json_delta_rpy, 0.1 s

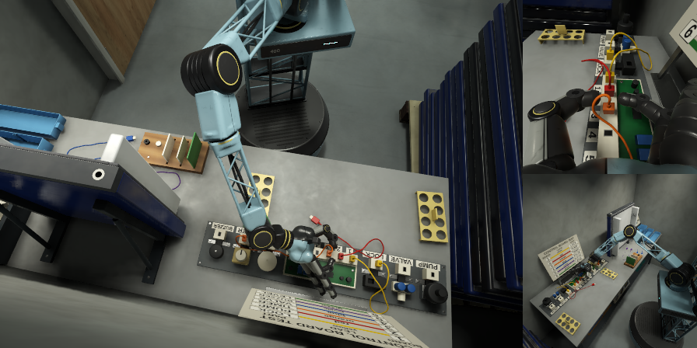R 895 19 83, 31 83 -47, 94 -35 0, 27, tips 0 -27 157, 30 124 158, 0 23 159, -30 120 161. Base. Camera 993 -209 1140, -36 3 -93, 15 99 -3

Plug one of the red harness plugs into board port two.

{"arm": {"position": {"x": -8.0, "y": -7.0, "z": 15.5}, "rotation": {"roll": -0.7, "pitch": 0.3, "yaw": -1.7}, "thumb": {"thumb_x": 0.0, "thumb_y": -3.8, "thumb_z": 2.2}, "index": {"index_x": 0.0, "index_y": 2.1, "index_z": -2.5}, "middle": {"middle_x": 0.0, "middle_y": 5.2, "middle_z": 2.6}, "ring": {"ring_x": 0.0, "ring_y": 0.9, "ring_z": -0.5}}}
